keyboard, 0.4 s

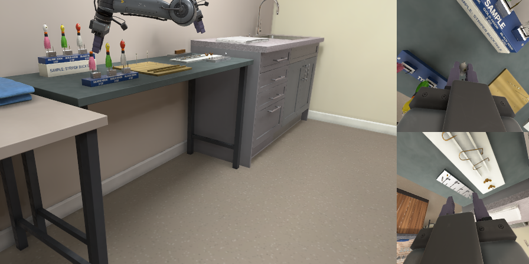R 18 97 2052, 37 91 18, -44 0 90, 45. L -436 158 1411, -32 94 12, 1 -12 99, 18. Base. Camera 1099, 1 35 94, 100 -3 0

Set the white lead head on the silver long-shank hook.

L> d5 r43 s28 i3 e3 j16 x18
